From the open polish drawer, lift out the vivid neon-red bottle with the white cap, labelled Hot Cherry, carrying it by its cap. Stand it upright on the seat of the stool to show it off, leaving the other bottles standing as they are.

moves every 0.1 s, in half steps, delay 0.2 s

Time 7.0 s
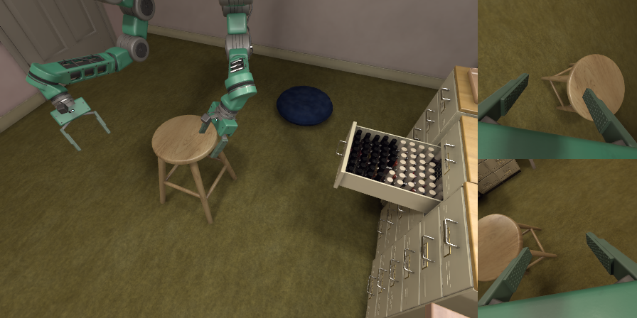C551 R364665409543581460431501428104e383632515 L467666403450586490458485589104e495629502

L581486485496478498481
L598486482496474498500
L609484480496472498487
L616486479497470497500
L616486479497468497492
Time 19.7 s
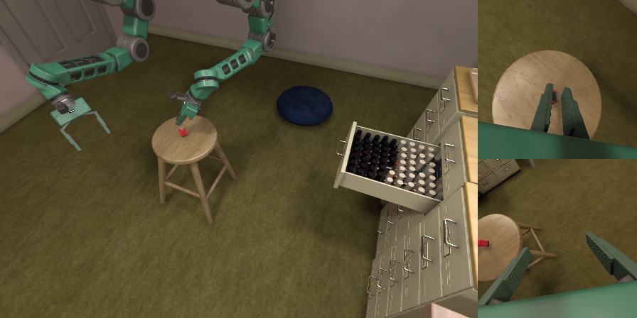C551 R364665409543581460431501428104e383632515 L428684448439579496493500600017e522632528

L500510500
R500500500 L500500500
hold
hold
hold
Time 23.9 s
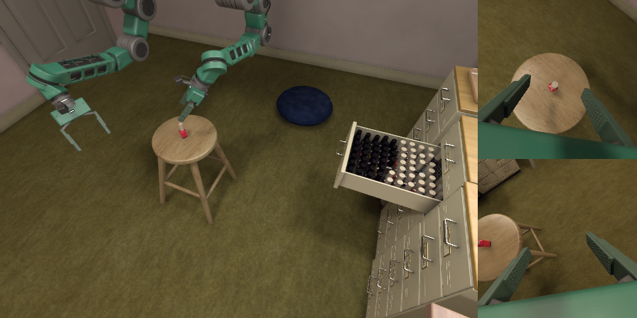C551 R364666409543581460431501428104e383632515 L437666449438579495493501600096e518630535

done
